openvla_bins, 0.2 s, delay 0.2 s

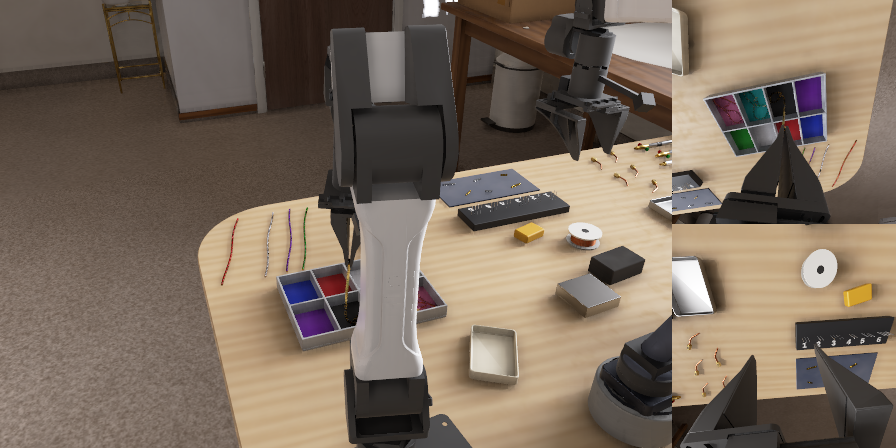R 456 -130 1051, -2 88 48, -89 20 -40, 75. L 18 45 794, -2 84 55, -100 -6 5, 2. Camera 564, -1 -85 -52

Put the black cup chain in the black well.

128 128 128 128 128 128 255 128 146 134 116 127 129 8
